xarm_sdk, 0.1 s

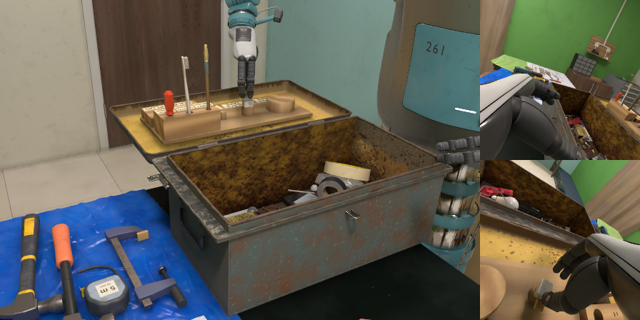R 385 -346 963, -3 4 -100, 70 72 1, 34, tips 16 22 124, 21 71 125, 4 71 126. L 377 159 1005, 1 -92 -39, -99 4 -12, 96, tips 15 12 123, 21 -106 124, 4 -106 125. Base. Camera 1089 452 1321, -58 -68 -45, -77 64 2
right.set_servo_cartesian([384.9, -346.2, 963.0, 179.3, -2.8, 135.8])
right.set_gripper_position(302)
right.move_thumb(15.5, 22.3, 124.4)
right.move_index(21.1, 71.3, 125.5)
right.move_middle(3.8, 71.4, 125.6)
left.set_servo_cartesian([376.7, 159.1, 1004.7, -163.1, -65.7, -107.9])
left.set_gripper_position(850)
left.move_thumb(15.1, 11.9, 123.1)
left.move_index(21.2, -105.6, 124.3)
left.move_middle(4.1, -106.2, 125.3)
base.move(0.0, 0.0, 0.0)

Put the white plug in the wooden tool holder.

right.set_servo_cartesian([385.0, -345.3, 962.9, 180.2, -3.2, 116.9])
right.set_gripper_position(305)
right.move_thumb(15.6, 22.0, 124.4)
right.move_index(21.1, 71.4, 125.5)
right.move_middle(3.8, 70.9, 125.6)
left.set_servo_cartesian([376.8, 159.1, 1004.6, -163.1, -65.7, -107.8])
base.move(0.0, -0.1, 0.0)
